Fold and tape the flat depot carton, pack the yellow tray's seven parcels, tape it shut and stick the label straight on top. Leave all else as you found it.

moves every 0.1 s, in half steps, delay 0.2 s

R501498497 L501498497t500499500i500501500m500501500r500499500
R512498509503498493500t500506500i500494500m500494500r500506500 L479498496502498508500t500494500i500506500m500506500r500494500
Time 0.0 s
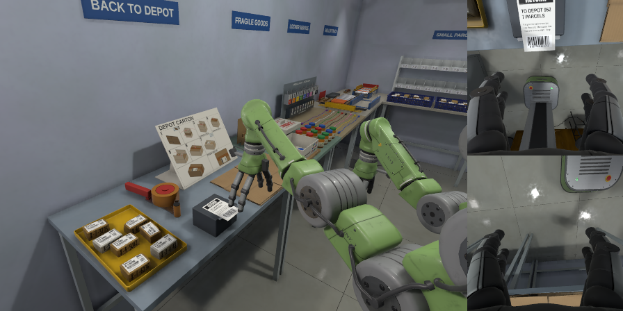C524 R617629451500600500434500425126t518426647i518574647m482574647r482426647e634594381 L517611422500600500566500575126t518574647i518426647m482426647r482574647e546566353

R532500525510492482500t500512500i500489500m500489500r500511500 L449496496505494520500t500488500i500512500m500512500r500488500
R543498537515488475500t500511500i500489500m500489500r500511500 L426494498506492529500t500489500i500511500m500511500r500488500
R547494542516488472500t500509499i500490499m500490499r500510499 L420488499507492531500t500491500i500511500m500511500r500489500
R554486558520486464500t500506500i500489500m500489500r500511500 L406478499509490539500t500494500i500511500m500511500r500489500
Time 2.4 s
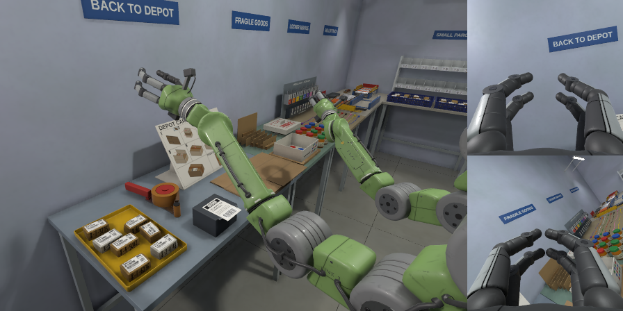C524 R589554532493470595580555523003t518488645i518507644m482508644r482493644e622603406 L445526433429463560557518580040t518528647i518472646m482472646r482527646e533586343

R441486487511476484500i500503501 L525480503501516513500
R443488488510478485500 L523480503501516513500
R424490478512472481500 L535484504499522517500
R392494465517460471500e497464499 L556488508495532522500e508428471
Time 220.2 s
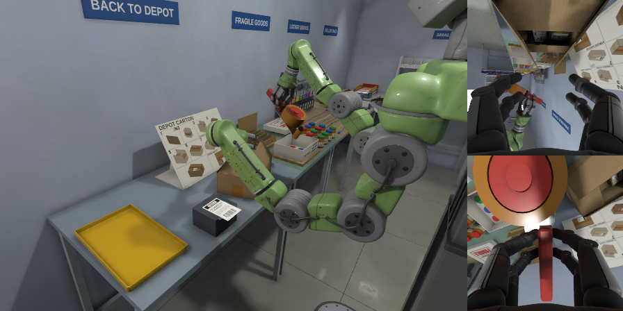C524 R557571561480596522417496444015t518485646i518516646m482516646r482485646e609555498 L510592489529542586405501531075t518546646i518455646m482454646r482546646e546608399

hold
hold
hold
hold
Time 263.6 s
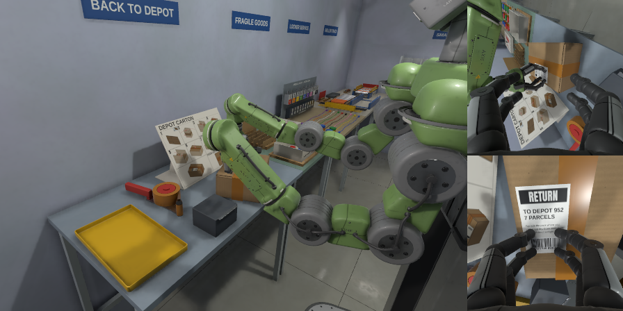C524 R503623505500600500597500474030t518477646i518523647m482523647r482477647e573581477 L507593455521559578485581443080t519548647i518452647m482452646r482548646e551601381

R503476498t500494500i500506500m500505500r500494500
R505448501t500489500i500513499m500513499r500487499
R517426520502500503500t500484500i500517500m500517500r500483500
R534426540503500505500t500483500i500518500m500518500r500482500
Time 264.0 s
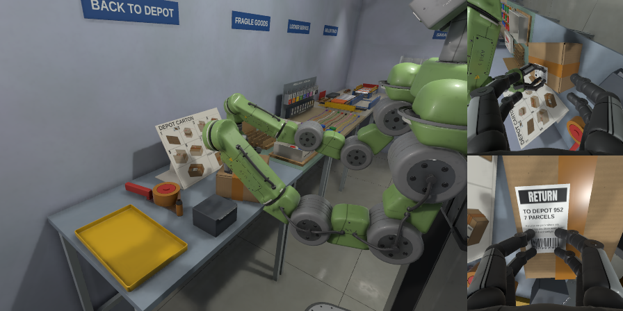C524 R504622505500600500597499474033t518476647i518524647m482524647r482476647e573580477 L506594455521559578485581443080t519548647i518452647m482452646r482548646e551601381

R550438563504500507500t500486500i500514500m500514500r500486500
R560452580504500507500
R565458587506500506500
R564458585507500508500
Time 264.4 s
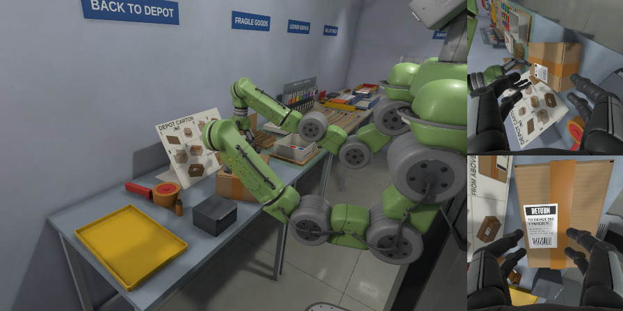C524 R509607513497600502597504474072t518456647i518544647m482544647r482456647e577572480 L506593455521559578485581443080t519548647i518452647m482452646r482548646e551601381

R563458584509500506500
R559458579509500506500e527486533
R549464566508500505500e523484526 Le497504502
R538474547507500503500
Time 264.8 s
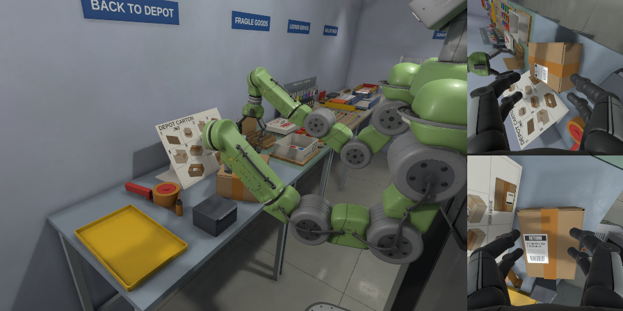C524 R522599532491599507596510475079t518453647i518547646m482547647r482453646e585570487 L506594455521559578485581443080t519548647i518452647m482452646r482548646e551601381

R520486525
R507492508
hold
hold
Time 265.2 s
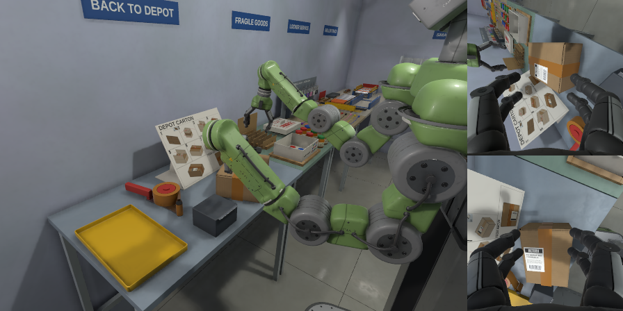C524 R530593543488599510596514475079t518453647i518548646m482547647r482453646e589567491 L507594455521559578485581443080t519548647i518452647m482452646r482548646e551601381

hold
hold
hold
hold
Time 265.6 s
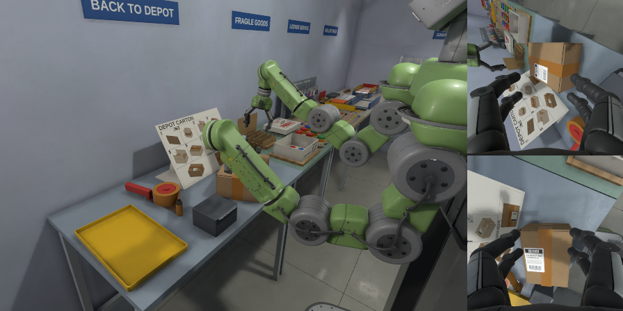C524 R530593543489599511596514475079t518453647i518548646m482547647r482453646e589567491 L506594455521559578485581443080t519548647i518452647m482452646r482548646e551601381

hold
hold
hold
hold
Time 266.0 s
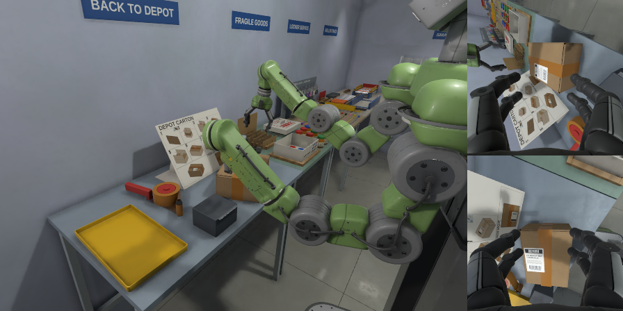C524 R530593543489599511596514475079t518453647i518548646m482547647r482453646e589567491 L506594455521559578485581443080t519548647i518452647m482452646r482548647e551601381

hold
hold
hold
hold
